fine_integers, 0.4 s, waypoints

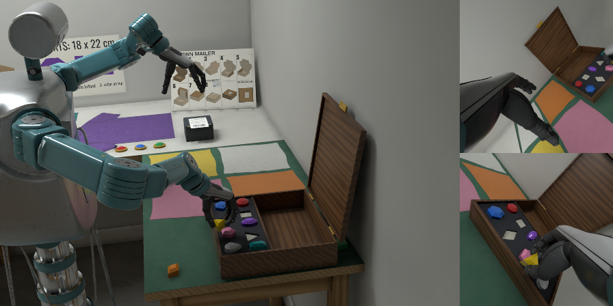R 483 -225 112, -1 0 -100, 98 18 -1, 24, tips 15 25 124, 22 64 125, 4 64 126. L 460 119 395, 0 0 -100, -97 24 0, 96, tips 15 12 123, 21 -106 124, 4 -106 125. Base. Camera 233 -1500 899, 20 89 -41, 97 -24 -5
48259,-22490,11213,-20012,-24128,78,2357,1516,2524,12450,2162,6410,12528,417,6353,12592,45972,11917,39531,-19302,24761,-46,9600,1522,1196,12311,2115,-10566,12424,410,-10620,12530,0,0,0

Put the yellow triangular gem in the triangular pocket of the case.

53920,-23850,10992,-22318,-22140,-65,863,1533,3151,12340,2067,6048,12447,458,6001,12481,45973,11926,39530,-19304,24767,-51,9600,1522,1196,12311,2115,-10566,12424,410,-10620,12530,-10,5,0
